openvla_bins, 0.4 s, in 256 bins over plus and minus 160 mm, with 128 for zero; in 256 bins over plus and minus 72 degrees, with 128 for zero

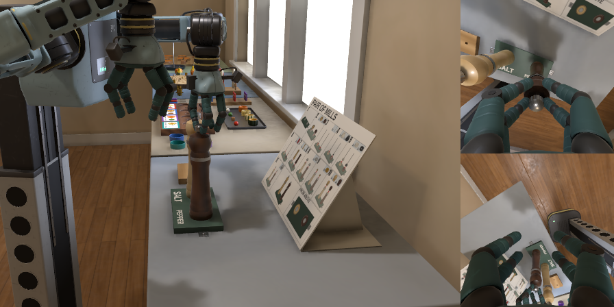R -162 -80 892, -1 95 31, -95 -11 30, 48, tips 18 -32 131, 19 32 131, -19 32 131, -19 -32 131. L -55 -65 1158, -1 95 31, 48 28 -83, 12, tips 19 15 130, 19 -13 128, -19 -19 131, -19 16 131. Base. Camera 542, 1 -95 -31

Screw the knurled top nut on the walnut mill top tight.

128 128 128 128 128 128 110 128 128 128 128 128 128 128 128 128 128 128 128 129 129 126 128 144 133 0 128 118 123 128 142 120 128 142 118 128 114 118 128 128 128
